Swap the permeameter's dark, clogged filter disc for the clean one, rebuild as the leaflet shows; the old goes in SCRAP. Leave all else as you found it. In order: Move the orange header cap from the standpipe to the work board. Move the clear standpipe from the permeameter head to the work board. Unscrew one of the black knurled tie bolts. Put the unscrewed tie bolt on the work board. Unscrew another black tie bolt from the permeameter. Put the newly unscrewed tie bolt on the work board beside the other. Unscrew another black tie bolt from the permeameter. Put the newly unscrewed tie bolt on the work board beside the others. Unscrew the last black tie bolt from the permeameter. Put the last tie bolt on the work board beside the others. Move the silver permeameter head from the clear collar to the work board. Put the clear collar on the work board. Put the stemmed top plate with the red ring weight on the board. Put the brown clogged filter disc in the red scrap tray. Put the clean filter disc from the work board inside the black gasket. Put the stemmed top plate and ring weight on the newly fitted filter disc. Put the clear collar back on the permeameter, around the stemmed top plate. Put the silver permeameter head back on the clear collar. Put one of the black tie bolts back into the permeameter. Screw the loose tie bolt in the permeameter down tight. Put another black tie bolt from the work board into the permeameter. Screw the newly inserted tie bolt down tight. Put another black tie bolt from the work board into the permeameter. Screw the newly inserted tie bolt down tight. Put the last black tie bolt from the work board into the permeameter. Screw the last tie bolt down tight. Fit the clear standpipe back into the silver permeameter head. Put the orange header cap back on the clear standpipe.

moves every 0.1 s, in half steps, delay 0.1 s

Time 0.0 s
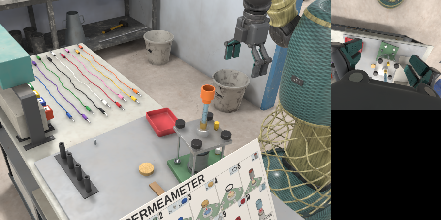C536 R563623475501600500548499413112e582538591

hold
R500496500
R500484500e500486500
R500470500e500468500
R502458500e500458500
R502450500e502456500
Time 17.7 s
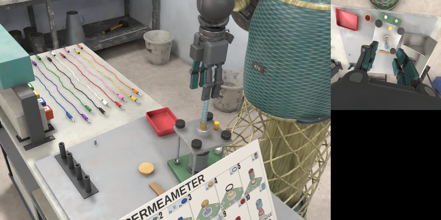C536 R530623443500600500543500410049e514519554

R500546498
R500556498e492516478
R500552498e491516480
R500538500e495512485
R500522502e497506491
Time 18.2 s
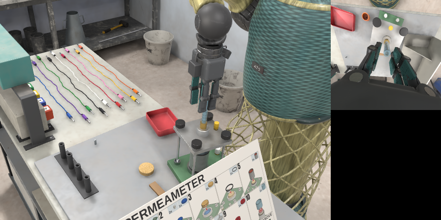C536 R530635443500600500543500410032e512522549

Re499502496
R500502500
hold
R500500500500502500468
hold
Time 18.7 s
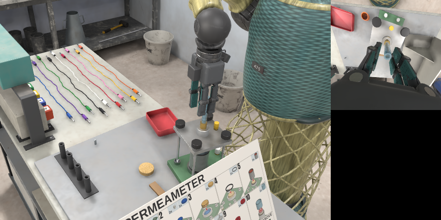C536 R530637443500600500543500410032e512523548

hold
hold
hold
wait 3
R502486500
R502472500
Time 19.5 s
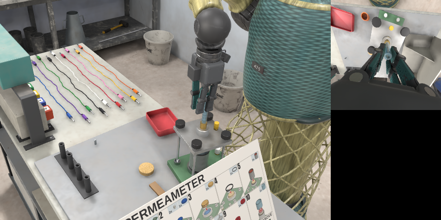C536 R530637443500600500542500409013e512522548

R502462498e502494513
R502470500e500498510
R500486500e501498506
hold
hold
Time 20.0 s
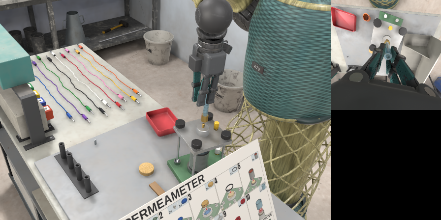C536 R530630443500600500542500409013e513521551

R500500500
hold
hold
R490486500
R476474500
R449484501e481510515
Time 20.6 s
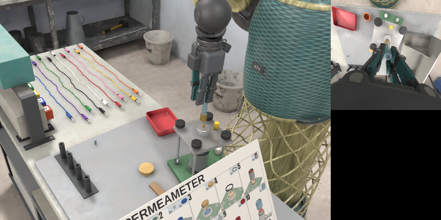C536 R528628443500600500542500409013e513521552

R423504501e467524513
R409524500e460532507
R405534500e459536503
R405540500e459538501
R407544500e462538499
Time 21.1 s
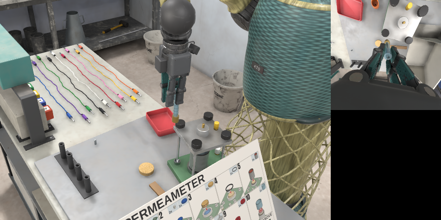C536 R506632443501600500542500409013e504527555

R409548500500500502500e462540495
R409554498e463544494
R415558499e465546492
R419564500e465548490
R427570500e466550488
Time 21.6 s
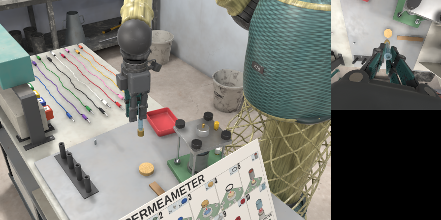C536 R481647443501600500542500409013e493540553

R433578501e468552484
R445586499e471552481
R456590498e473554479
R470588499e477550478
R482580499e483542479
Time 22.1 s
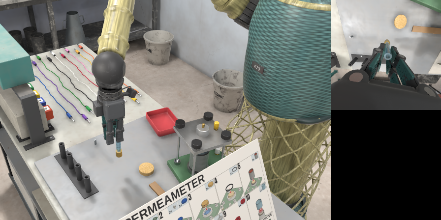C536 R465670444500600500542500409013e484554549

R492562499e489530482
R500546500e492524486
R500530500
R500522500
hold
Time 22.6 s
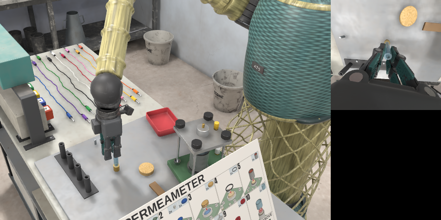C536 R464685444500600500542500409013e481563545

R502502498
hold
hold
R500500500
R500502500
hold
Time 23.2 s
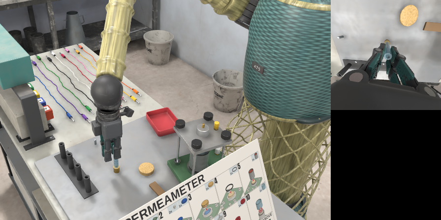C536 R464686444500600500542500409013e481563544

hold
R500500500500500500518
hold
hold
R502498500
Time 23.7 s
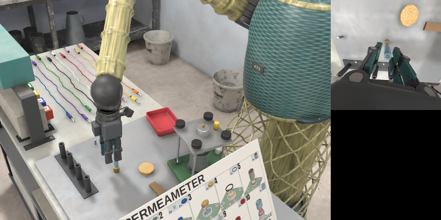C536 R464686444500600500542500409032e481564544

hold
hold
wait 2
R500476500
R500448500500502500500
R504418501500508500500e515460521
